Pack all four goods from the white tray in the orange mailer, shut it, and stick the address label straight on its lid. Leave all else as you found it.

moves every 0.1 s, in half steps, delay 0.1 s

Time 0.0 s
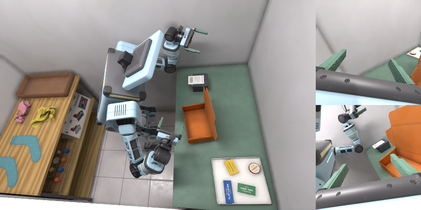C559 R475745362524519595592526471110e415796308 L529709471589506454456542421110e469782499

hold
R500496500 L500494500e500496492
R500484500e496482495 L498484501e500484475
R500470500e494466494 L497470499e499470465
R497458499499500498500e494456494 L497456499e497458463
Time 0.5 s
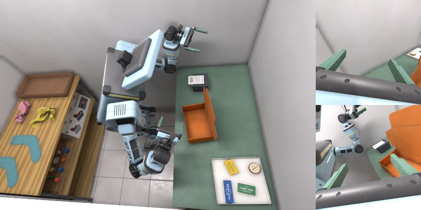C559 R475742362524519595592526471110e414792307 L529706471589506454456543421110e469779495

R497448499e496448493 L498444501499500498500e497446465
R500444500e499444490 L498442501e498442467
R500450500e498448494 L498448501e496446474
R500456500e496454499 L499454498e492452480
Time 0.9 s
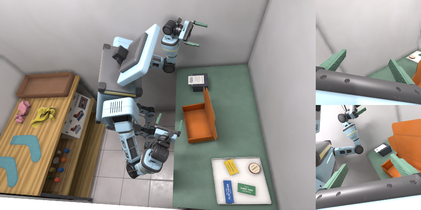C559 R475730361524519595592526471110e414780305 L528693471589505454457543421110e468766488

R500454500e496454499 L500454500e490452480
R498454501501500497500e494452500 L498454501501500497500e487450479
R498458501e492454500 L498456501e485454479
R500460500e494454500 L500458500e486454481
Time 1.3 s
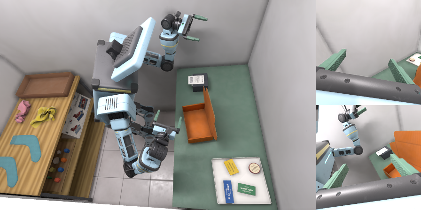C559 R474720362524518595593525472110e413770305 L528683471589505454457544421110e466756484

R500458500e496452499 L500458500e484450482
R500460500e492452500 L500462500e481452479
R500464500e490454501 L500466500e476454478
R502472499499500503500e486456502 L504476499499500503500e472458477
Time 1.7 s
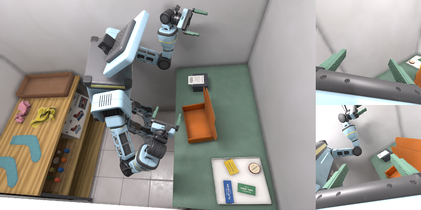C559 R474711362524518595593525472110e411760305 L528674471589505454457544421110e462745479

R503486501e482464503 L506490500e469468476
R504500501499500503500e485482500 L507506502501498504500e478486477
R504506499 L506512500
L502504499
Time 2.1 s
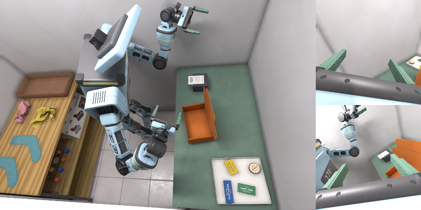C559 R475711362524519595592527471110e408755305 L530675471589507455456543421110e457742475

R498494501500500500500
R498494501
R502496499502502499500
R516492497513504500500
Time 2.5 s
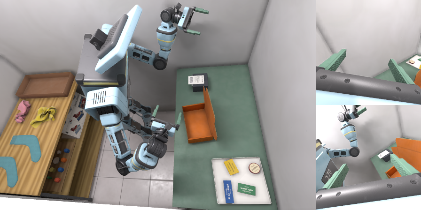C559 R476710361525518595592527471110e408755305 L529675471589507455456543421110e457741475

R534486494527506500500
R557478488542508501500
R576472480556512504497
R587472471560518504500
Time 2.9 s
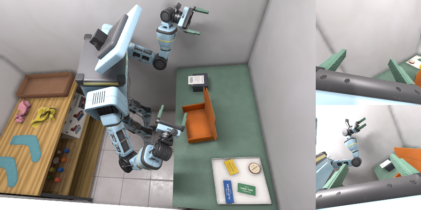C559 R487706359530491595590536475110e413762313 L529674471589507455457543421110e457741475

R591478463559522507494
R594486454557526509500
R596492447556528512500
R596500438554530512495
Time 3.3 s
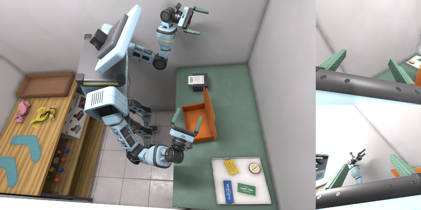C559 R507703349547456576583552479104e420770326 L529674471589507455457543421110e457741475

R597510434553530515494
R597520428552532519500
R594526424551532522497
R588534420551532522500e530508547
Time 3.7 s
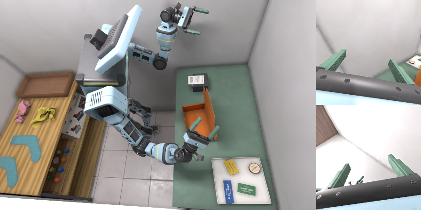C559 R530708332570439538569571487095e426773337 L529674471589507455457543421110e457741475

R583544417550532524497e528504544
R577550417548532527500
R568556416549532529497
R560564416551532528500 L500500500
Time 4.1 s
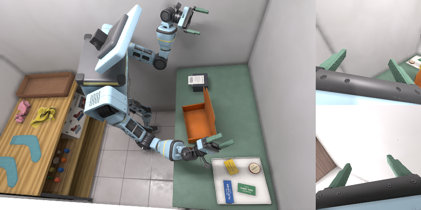C559 R544718317584446504554584500089e431773344 L529674471589507455457543421110e457741475

R552566419551530528496
R542570420549530529500
R531574419548530527497
R518578423550528526500
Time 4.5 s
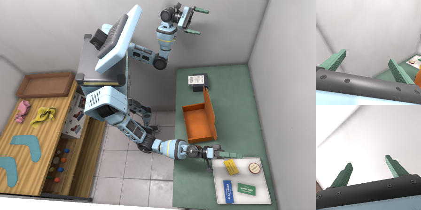C559 R554733300590469469539589522082e432770335 L529674471589507455457543421110e457741475

R509578430553528528496
R501580435553528528500
R492578442551526524496
R481576445551526522500
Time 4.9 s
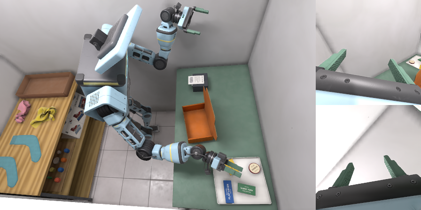C559 R554750286584502445530582549074e433764327 L529674471589507455457543421110e457741475

R472572450553528521495
R463570457554528519500
R457566463555528514496
R448564468554528512500
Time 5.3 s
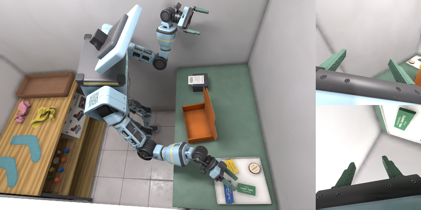C559 R545767276567540438534557574065e435763328 L529674471589507455457543421110e457741475

R441560472556528512500
R432558477555528510500
R426554483555528508500
R415552489556526505500
